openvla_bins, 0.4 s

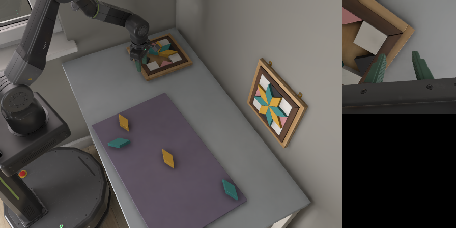R -135 -226 1556, 1 60 80, -40 73 -55, 46. Base. Camera 1169, 0 -60 -80

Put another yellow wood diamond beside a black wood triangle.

108 200 74 128 138 142 106 128 128 128
